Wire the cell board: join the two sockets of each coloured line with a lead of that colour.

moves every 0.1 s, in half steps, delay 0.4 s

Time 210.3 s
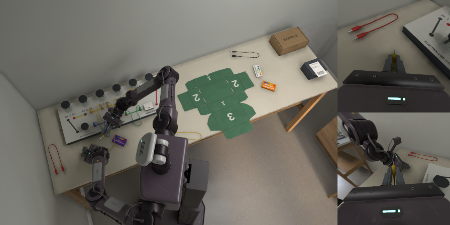C563 R399902412447534422417500556011e498826464 L362932394427564524531500595011e412848308

R456504481467550433500 L478472467549456480500
R446506479462558429500 L474478464553450477500
R440510480462562431500 L474480466553450477500
R442510479459564436500 L476478465553450479500
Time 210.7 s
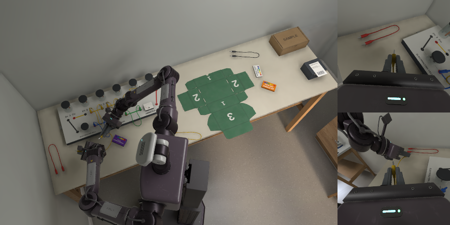C563 R396903410444540428432527568011e498826464 L360918391428566524514480597011e408846298

R446508481457566438500 L476476465553450479500
R456504479456570442500e450510494 L476478465553448477500
R464500476457574446500 L476478465551448477500
R471494474455576451500 L476478463551448477500
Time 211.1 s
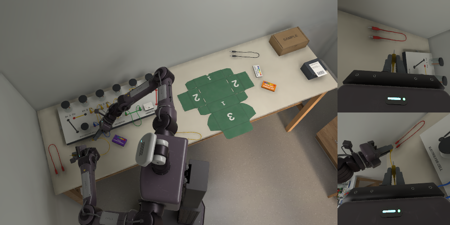C563 R382905406437552442492570571011e490829463 L354913384431568524472444578011e408853287

R480494475454576455500 L476478465549448478500
R486492474453578459500 L476478465549448478500
R491488473453582463500 L476478465549448478500
R499484470454584467500 L476478465549446478500
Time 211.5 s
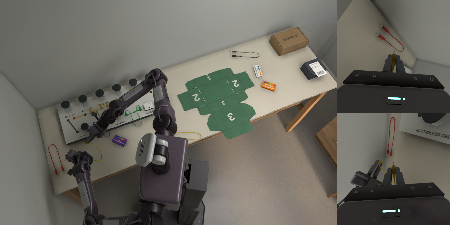C563 R374906402434561457549579537011e483831462 L348909377433570525441430540011e411860281

R509482468453584473500e457510485 L476476465547446478500
R515480469456582479500 L478478467545448478500
R520478472459578483500 L479480469541452479500
R518480473459576486500 L481480471539454479500
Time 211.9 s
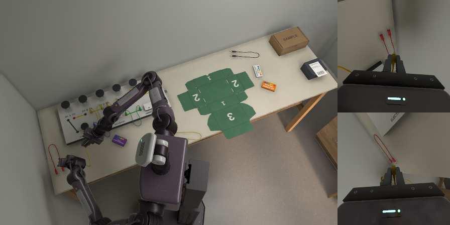C563 R371904396432569475573561470011e476833461 L342905370436573525423438484011e418869277

R514482473462574492500 L481482471538454482500
R512484474463572494500 L481482473536454482500
R506486477465568498500 L484482474536458482500
R501490484471560499500 L489488480530464485500
